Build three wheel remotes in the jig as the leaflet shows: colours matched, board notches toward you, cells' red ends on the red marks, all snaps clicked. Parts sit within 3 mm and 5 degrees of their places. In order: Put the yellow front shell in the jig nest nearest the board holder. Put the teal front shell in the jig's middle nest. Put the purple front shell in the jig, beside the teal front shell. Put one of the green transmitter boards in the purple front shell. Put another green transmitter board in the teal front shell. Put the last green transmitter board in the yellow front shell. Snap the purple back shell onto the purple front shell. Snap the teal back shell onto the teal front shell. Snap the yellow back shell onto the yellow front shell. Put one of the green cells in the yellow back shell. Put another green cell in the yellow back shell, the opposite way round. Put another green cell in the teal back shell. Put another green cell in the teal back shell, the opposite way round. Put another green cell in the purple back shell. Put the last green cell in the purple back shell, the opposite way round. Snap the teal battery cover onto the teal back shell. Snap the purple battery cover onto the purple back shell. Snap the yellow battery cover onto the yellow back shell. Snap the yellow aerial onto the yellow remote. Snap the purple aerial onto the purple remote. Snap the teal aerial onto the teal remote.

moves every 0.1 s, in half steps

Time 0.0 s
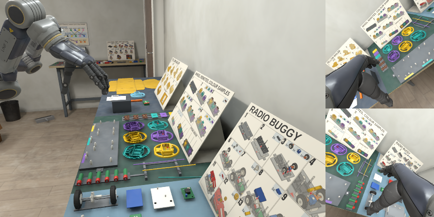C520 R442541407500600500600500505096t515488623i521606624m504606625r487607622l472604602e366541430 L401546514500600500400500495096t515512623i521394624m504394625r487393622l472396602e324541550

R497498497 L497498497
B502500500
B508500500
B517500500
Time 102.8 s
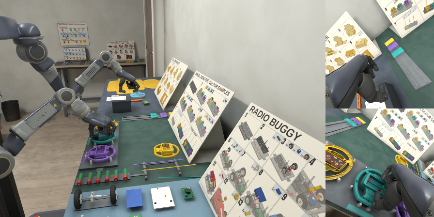C520 R435610467504599509598494517022t517520607i517571607m506545563r490543556l478542550e364597403 L452587558500600500401500485024t516480606i516426607m506456574r490460566l478461560e373589539

Rt500499500i500499500
Rt500498500i500501500
Rt499497500i499503500
Rt498496500i499504500
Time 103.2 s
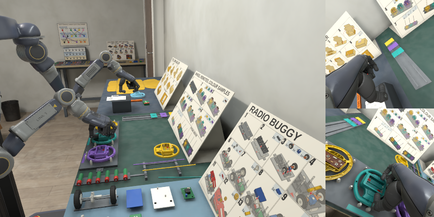C520 R435611467504599509598494517026t516518607i516573608m506545563r490543556l478542550e364597402 L452587558500600500401500485024t516480606i516426607m506456574r490460566l478461560e373589539

Rt500497500
Rt501500500i500502500m500499505r500500503l500499503
Rt501501499m500499506r500499504
Ri500501500m500500506r500498507l501498506
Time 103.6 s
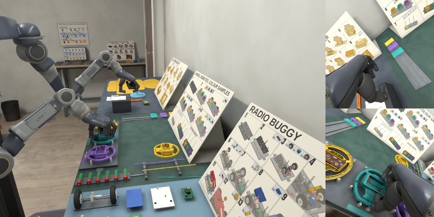C520 R435611467504599509598494517028t517517607i516576608m506544568r490542559l478541553e364597402 L452587558500600500401500485024t516480606i516426607m506456574r490460566l478461560e373589539

R499500498m500500506r500499504l500499503
Rm500500505r500501503
Rm500500504r500500502l500500502
Rm500500502
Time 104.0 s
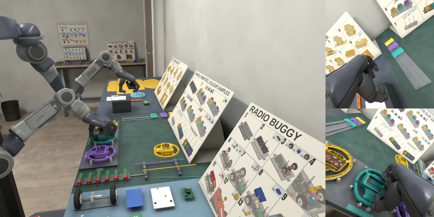C520 R435611467504599509598494517028t517517607i516576608m506544574r490541564l478540557e364597402 L452587558500600500401500485024t516480606i516426607m506456574r490460566l478461560e373589539

R497492500
R496478498r500499501l501500502
R507468496r500499501
R525468489499502498500r500499501
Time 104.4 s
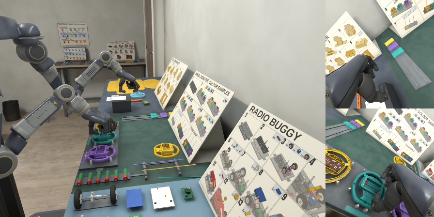C520 R436606467505599509598494517028t517517607i516576608m506544574r490540565l479539559e366598404 L452587558500600500401500485024t516480606i516426607m506456574r490460566l478461560e373589539

R550478481r500500501
R573488475498502501500
R589496469497504503500
R592498469496506501500
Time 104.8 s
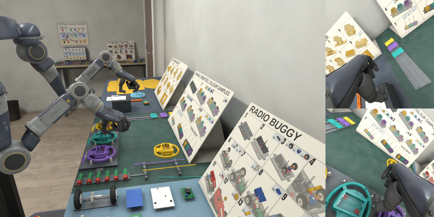C520 R453604461504600507599496515028t517517607i516576608m506544574r490540566l479539559e374597410 L452587558500600500401500485024t516480606i516426607m506456574r490460566l478461560e373589539

R592498469
R591496467497504500500
R591496467496504501500
R592498469497504500500
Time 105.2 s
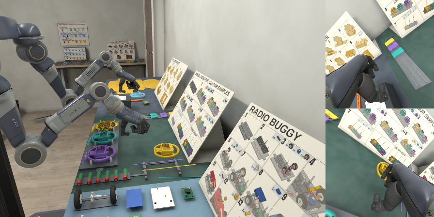C520 R471604455503600504599497512028t517517607i516576608m506544574r490540566l479539559e387595415 L452587558500600500401500485024t516480606i516426607m506456574r490460566l478461560e373589539

R592498469497504500500
R591498467497506500500
R585502470497506500500
R579510472497504500500
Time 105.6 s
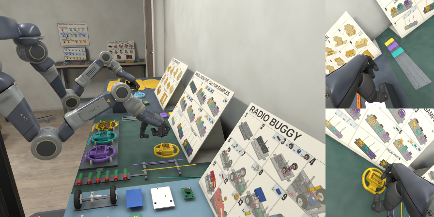C520 R491604449502600502600498509028t517517607i516576608m506544574r490540566l479539559e400590418 L452587558500600500401500485024t516480606i516426607m506456574r490460566l478461560e373589539

R564516477
R544520484499502498500
R523516491
hold
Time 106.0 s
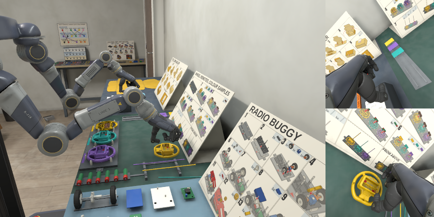C520 R502608445501600501600499507028t517517607i516576608m506544574r490540566l479539559e406586418 L452587558500600500401500485024t516480606i516426607m506456574r490460566l478461560e373589539

R499500498
hold
hold
R498514501499500498500
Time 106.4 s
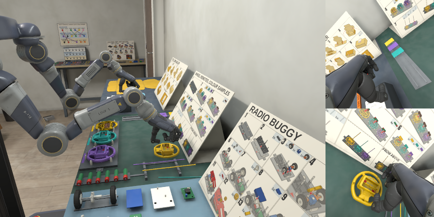C520 R502608445502600501600498507028t517517607i516576608m506544574r490540566l479539559e406586418 L452587558500600500401500485024t516480606i516426607m506456574r490460566l478461560e373589539

R498530501
R498532501
R499524498
R497520500
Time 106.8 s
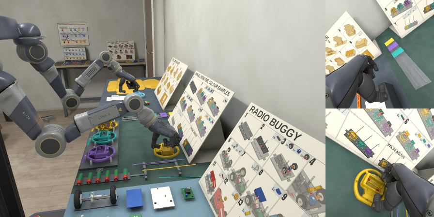C520 R502614446502600500600498507028t517517607i516576608m506544574r490540566l479539559e405588418 L452587558500600500401500485024t516480606i516426607m506456574r490460566l478461560e373589539

R499520498
R499512498
hold
hold
Rt500504500i500496501
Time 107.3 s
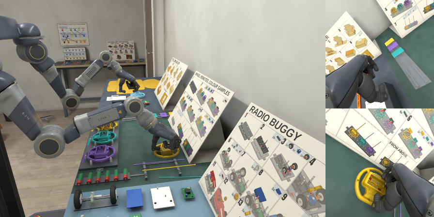C520 R502616446503600500600497507028t517517607i516576607m506544574r490540566l479539559e404588418 L452587558500600500401500485024t516480606i516426607m506456574r490460566l478461560e373589539

Rt500505500
Rt500505500i500495500
Rt500502500i500501500
Rt500501499i501497499m500500499r500500499
Rt500505498i501493498m500500497r500500497l500500497
Rt500508498i501490497
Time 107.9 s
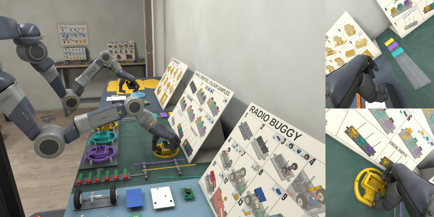C520 R502617446503600500600497507022t516521606i517572607m506544573r490540565l479540559e404588418 L452587558500600500401500485024t516480606i516426607m506456574r490460566l478461560e373589539

Ri501492498m500500497r500500497
Rt501510498i501491498m500500497r500500497l501501498
Rm500500497l501501498
Ri501490497m500500497r500500497l500501498
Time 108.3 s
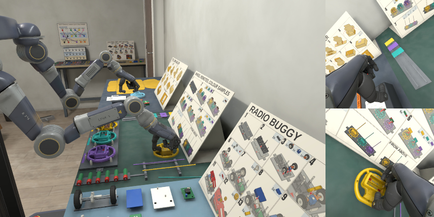C520 R502616446502600500600498507022t516521607i517572607m506544569r490540561l479540555e404588418 L452587558500600500401500485024t516480606i516426607m506456574r490460566l478461560e373589539

Rm500500497l500500498
R497492500m500500497r500501497l500500498
R497482500
R497470503m500500497l500501498
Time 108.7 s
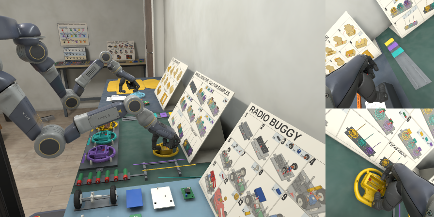C520 R502615446502600500600498507022t517521607i517571607m506544565r491541558l479541553e404588418 L452588558500600500401500485024t516480606i516426608m506456574r490460566l478461560e373589539

R491464508m500501498r499501498
R477462525
R460464545500498500500
R445476562500496500500m500501499r500502499l500500499
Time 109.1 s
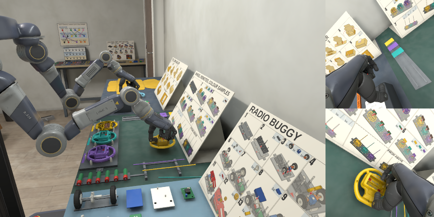C520 R497607452503600500600497508022t517521607i517571607m506545563r490542556l478542551e404588419 L452587558500600500401500485024t516480606i516426607m506456574r490460566l478461560e373589539

R438488572500496500500
R436494576501496502500
R436496576500496503500
R435494574
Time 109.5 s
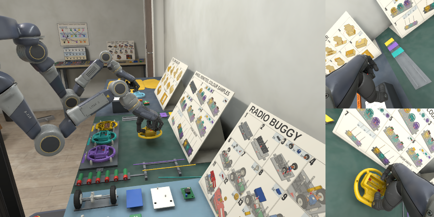C520 R483606468502600500599498511022t517521607i517571607m506546562r490543555l478542551e399589423 L452587558500600500401500485024t516480606i516426607m506456574r490460566l478461560e373589539

R435494574500496500500
R436494576
R436494576500496500500
R437494574500496500500
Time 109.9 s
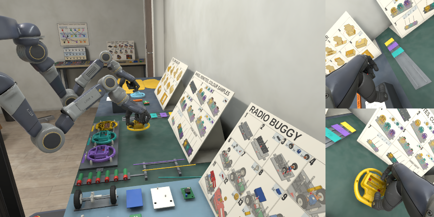C520 R469604485502600500599498513022t517521607i517571607m506546562r490543555l478542551e396589427 L452587558500600500401500485024t516480606i516426607m506456574r490460566l478461560e373589539

R436494573501496502500
R439494570501496502500
R444494564501496502500
R455496549
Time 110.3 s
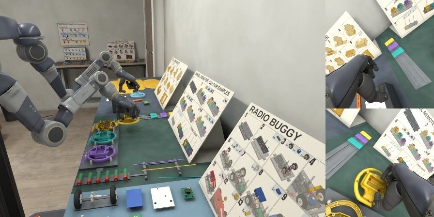C520 R456604500502600500599498516022t517521607i517571607m506546562r490543555l478542551e395588433 L452588558500600500401500485024t516480606i516426607m506456574r490460566l478461560e373589539

R469496534500498500500
R483498517
hold
hold
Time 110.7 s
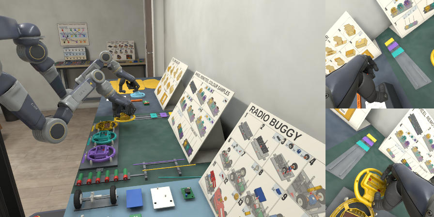C520 R452603505502600500599498517022t517521607i517571607m506546562r490543555l478542551e395587436 L452588558500600500401500485024t516480606i516426607m506456574r490460566l478461560e373589539

hold
hold
R472504492
R443508486502500499500
R419514482504498499500
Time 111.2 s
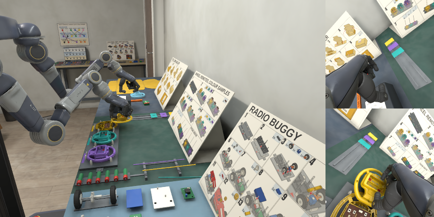C520 R447604504502600501599498517022t517521607i517571607m506546562r490543555l478542551e392589434 L452588558500600500401500485024t516480606i516426607m506456574r490460566l478461560e373589539

R412516480
R428516483
R448514489500500500500
R471520493
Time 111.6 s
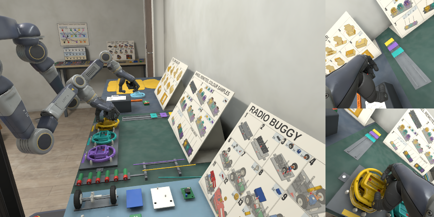C520 R431608501502600503598497518022t517521607i517571607m506546562r490543555l478542551e384593427 L452587558500600500401500485024t516480606i516426607m506456574r490460566l478461560e373589539

R489522496
R497522497
R499520498
R499526498
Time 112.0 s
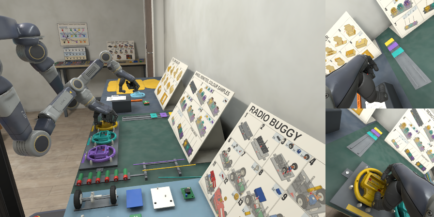C520 R430611501503600503598497517023t517521606i517572607m506546562r490543555l478542551e383594425 L452587558500600500401500485024t516480606i516426607m506456574r490460566l478461560e373589539

R499530498
R500528497
hold
hold
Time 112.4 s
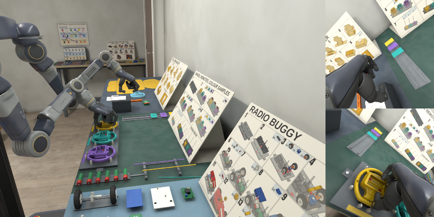C520 R430612501503600504598496517023t517520606i517571605m506546562r490543555l478542551e383594425 L452587558500600500401500485024t516480606i516426607m506456574r490460566l478461560e373589539

R497512497
R497498497
R497484497
R497474497
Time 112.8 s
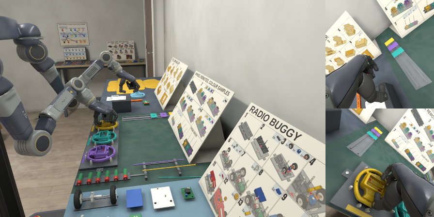C520 R430610501502600502598498518023t517520607i517571607m506546562r490543555l478542551e383594426 L452588558500600500401500485024t516480606i516426607m506456574r490460566l478461560e373589539

R497478497
R497490497
R499496498
hold
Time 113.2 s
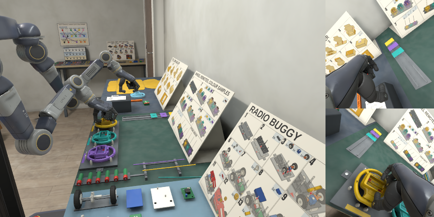C520 R430608501502600502598497518023t517520607i517571607m506546562r490543555l478542551e384593427 L452587558500600500401500485024t516480606i516426607m506456574r490460566l478461560e373589539

hold
hold
R497504497503500497500
R497508497505502496500
R497510497505502496500
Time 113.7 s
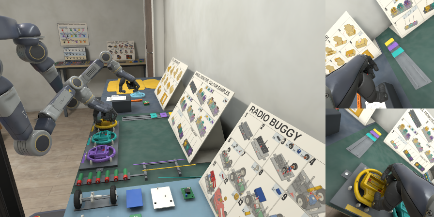C520 R430609500503600504598496517023t517520607i517571607m506546562r490543555l478542551e383594426 L452587558500600500401500485024t516480606i516426607m506456574r490460566l478461560e373589539

R499510498504500499500
R499510498506500498500
R497508497t500508498i501493498
Rt500503499i500497499
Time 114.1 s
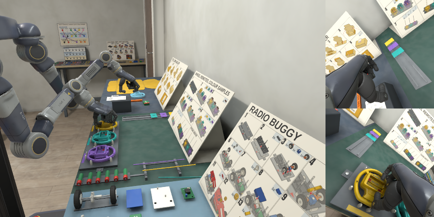C520 R430611500505600507598494516023t517520607i517571607m506546562r490543555l478542551e382595423 L452587558500600500401500485024t516480606i516426607m506456574r490460566l478461560e373589539

R499500498502500499500t500499500i500501500
R499500498t500498500i500502500
Rt499496500i500503500
Rt498497500i499503500
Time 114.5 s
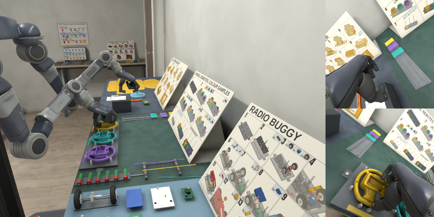C520 R430611501506600508598493516026t516518607i517573607m506546562r490543555l478542551e381595423 L452587558500600500401500485024t516480606i516426607m506456574r490460566l478461560e373589539

Rt500498500
Ri500502500m500500501
hold
Ri500501500
Rt499500500
hold
Rt501500500
R499498498t501500500
